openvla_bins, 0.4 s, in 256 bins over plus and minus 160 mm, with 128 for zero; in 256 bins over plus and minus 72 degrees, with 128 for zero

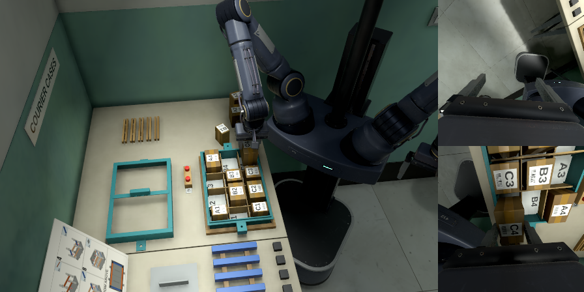R 111 -4 1359, -2 51 86, -99 9 -7, 53. L 568 104 1018, 1 67 74, -84 -40 37, 110. Base. Camera 1135, 0 -67 -74

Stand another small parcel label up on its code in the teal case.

129 135 137 128 128 128 115 128 128 128 128 128 128 255 128 128 128
